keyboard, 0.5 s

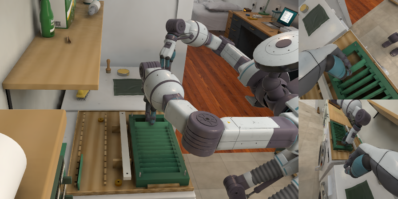R 137 635 1488, 0 100 0, -47 0 -88, 0, tips 22 51 153, 33 64 154, 9 63 154. L 67 758 1178, 5 86 -51, 6 -52 -85, 0, tips 22 -47 153, 30 -68 154, 5 -67 155. Base. Camera 825, 3 48 88, 100 -7 0

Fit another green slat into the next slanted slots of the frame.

L> d1 f3 s2 thumb -3 23 10 index 1 -15 8 middle -1 -9 5
